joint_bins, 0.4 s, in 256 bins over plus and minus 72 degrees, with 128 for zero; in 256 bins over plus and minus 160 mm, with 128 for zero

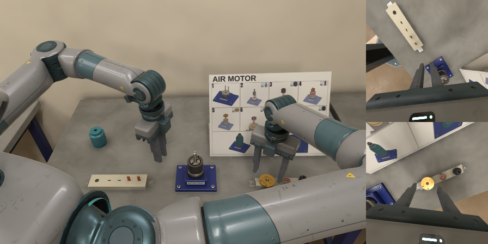R joints 108 66 -120 108 -87 75 -125, 543 -438 910, 0 0 -100, -27 -96 0, 70. L joints 96 3 -90 108 -85 88 5, 455 -107 990, 1 -1 -100, 99 -15 1, 19. Torso joints 696. Base. Camera -98 -412 1654, 71 28 -65, 32 -94 -6

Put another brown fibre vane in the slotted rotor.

129 128 126 128 128 127 128 139 124 144 120 150 119 122 162 44 129 128 128 128
